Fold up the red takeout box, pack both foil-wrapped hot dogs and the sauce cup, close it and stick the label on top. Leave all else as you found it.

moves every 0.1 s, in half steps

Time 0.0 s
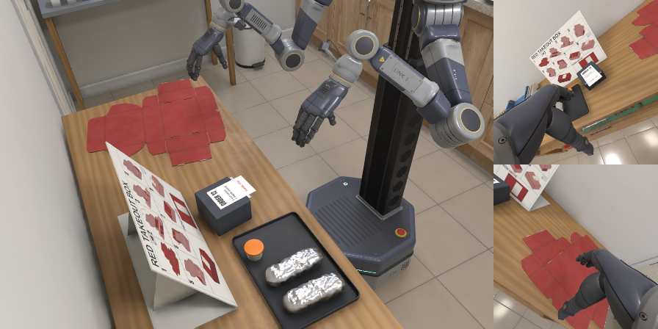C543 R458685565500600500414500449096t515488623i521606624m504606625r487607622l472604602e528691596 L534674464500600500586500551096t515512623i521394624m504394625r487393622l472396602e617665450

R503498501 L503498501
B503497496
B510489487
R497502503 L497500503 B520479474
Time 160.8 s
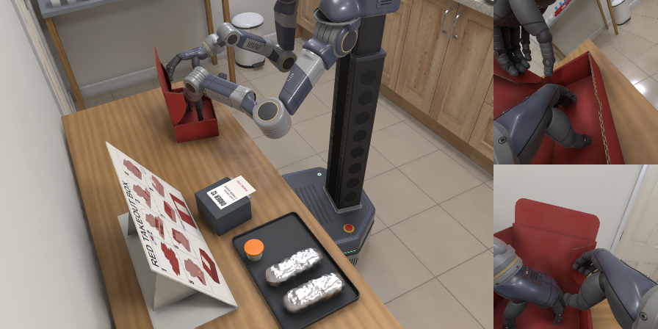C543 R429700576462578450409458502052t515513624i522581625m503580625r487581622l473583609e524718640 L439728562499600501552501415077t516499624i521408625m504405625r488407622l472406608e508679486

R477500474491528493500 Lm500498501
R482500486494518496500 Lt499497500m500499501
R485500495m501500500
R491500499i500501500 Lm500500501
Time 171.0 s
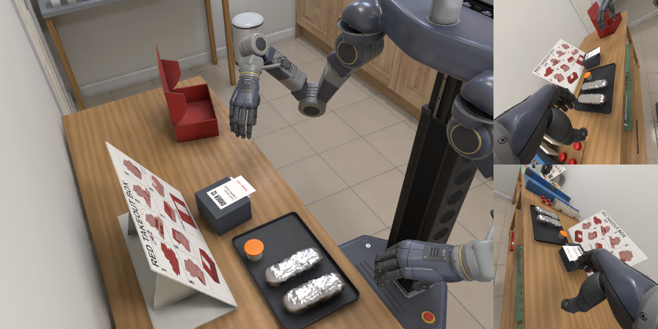C543 R492694495495598480479479405074t515502624i521591625m504591625r487592622l473593608e544706546 L564684360482598509588521456050t515485625i521421625m504420625r488420622l473418609e651683368

R512504459500492500500e497496508
R522510421500484500500e489496500
R525510409498480501500e482500486
R525510407498480501500
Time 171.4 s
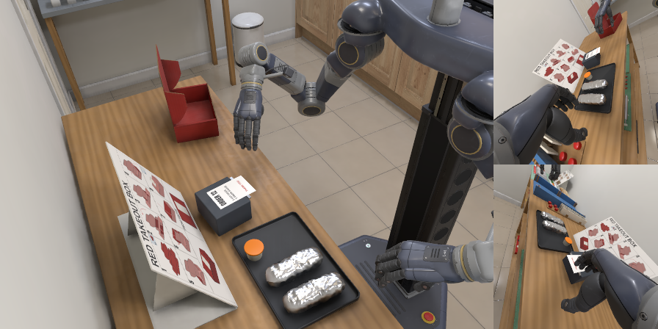C543 R495695482497598479488479403074t515502624i521591625m504591625r487592622l473593608e542706545 L564684360482598509588521456050t515485625i521421625m504420625r488420622l473418609e651683368

R525510407497480499500
R525510407498480501500
R525512407498482501500
R525512409498482501500
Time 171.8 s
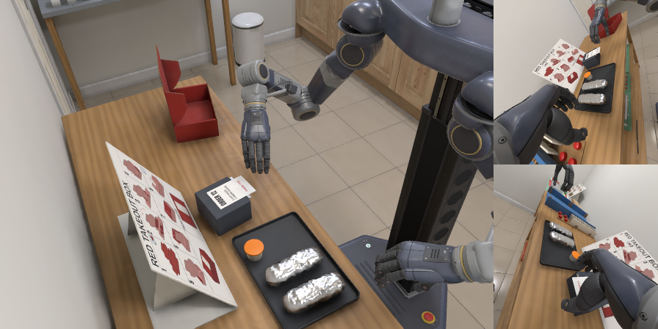C543 R501698460501598479503479402074t515502624i521591625m504591625r487592622l473593608e535705538 L564684360482598509588521456050t515485625i521421625m504420625r488420622l473418609e651683368

R525510409498480501500
R525510407497480499500
R523510408497482499500
R524510410496482501500
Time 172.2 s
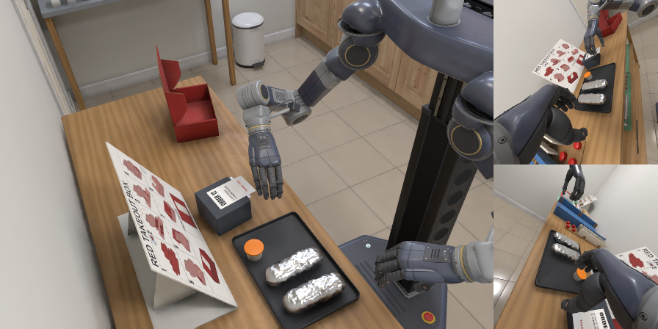C543 R506701440505598479517478404074t515502624i521591625m504591625r487592622l473593608e525702529 L564684360482598509588521456050t515485625i521421625m504420625r488420622l473418609e651683368

R524510410496480501500
R523510408498480501500
R523510408498482501500
R523510408496482501500
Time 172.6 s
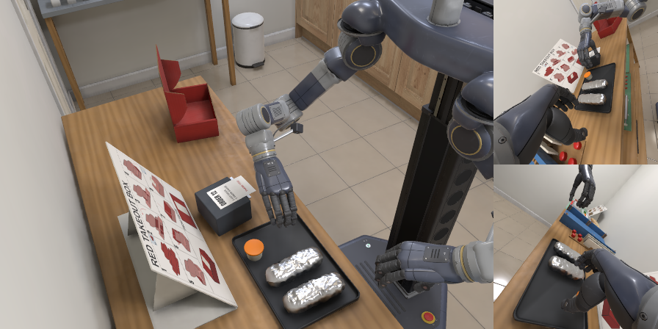C543 R512703419508597479532478408074t515502624i521591625m504591625r487592622l473593608e517697516 L564684359482598509588521456050t515485625i521421625m504420625r488420622l473418609e651683368

R523510408496482500500
R521510413497482499500
R515506432498486501500e483470444
R511502455498490501500
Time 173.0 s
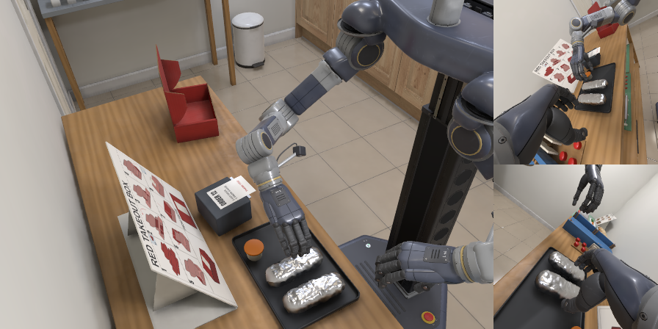C543 R516705402511597479543477413074t515502624i521591625m504591625r487592622l473593608e513691501 L564684359482598509588521456050t515485625i521421625m504420625r488420622l473418609e651683368

R506500481
hold
hold
R500498504498500501500
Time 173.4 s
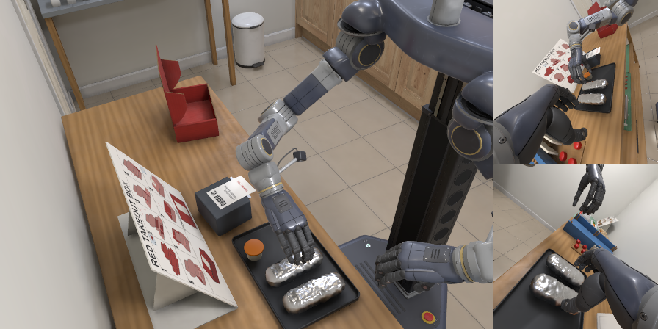C543 R517706397511597479545476414074t515502624i521591625m504591625r487592622l473593608e512690499 L564684360481598509588521456050t515485625i521421625m504420625r488420622l473418609e651683368

R501498502
R501504502
R501534502
R501564504
